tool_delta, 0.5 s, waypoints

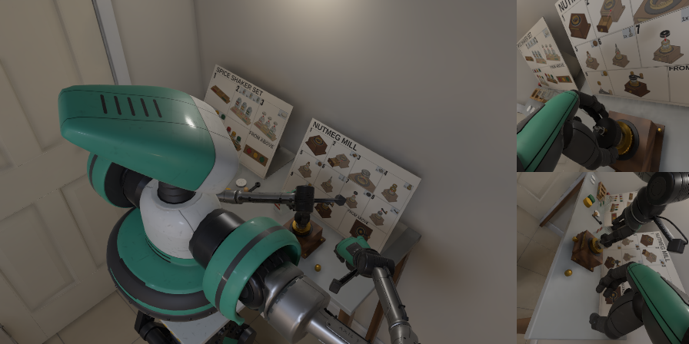R 246 1016 679, 23 95 20, -45 -8 89, 33, tips 15 23 124, 24 70 125, 6 71 125, -10 40 66, -22 39 59. L 133 1051 885, 0 100 1, 0 1 -100, 47, tips 14 -14 125, 24 -75 125, 6 -76 125, -10 -40 66, -21 -39 59. Base. Camera 2051, 0 70 72, 100 1 0

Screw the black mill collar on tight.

R500501500499501501499t500500500i500500500m500500499r500500500l501501499 L500501501500500568482t502474494i499512498m499512496r500500495l500500495 B500500500
